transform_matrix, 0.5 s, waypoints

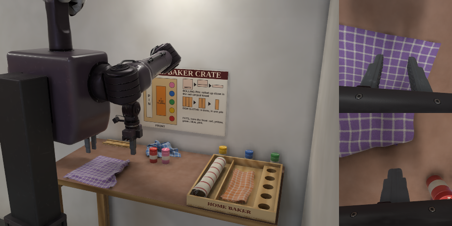R 447 30 76, 1 -1 -100, 99 16 1, 0. L 378 226 76, 0 0 -100, 99 16 0, 36. Base. Camera -674 -824 672, 83 49 -28, 51 -86 0
right matrix: -0.163 0.986 0.009 0.447 0.987 0.164 -0.007 0.030 -0.009 0.008 -1.000 0.076; gripper: 0.000
left matrix: -0.161 0.987 0.003 0.378 0.987 0.161 0.000 0.226 -0.001 0.003 -1.000 0.076; gripper: 0.036
base: 0.000 0.000 0.000

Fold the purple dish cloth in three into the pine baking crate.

right matrix: -0.163 0.987 -0.002 0.447 0.987 0.163 -0.001 0.046 -0.001 -0.002 -1.000 0.018
left matrix: -0.066 0.998 -0.003 0.377 0.998 0.066 -0.002 0.221 -0.002 -0.003 -1.000 0.016
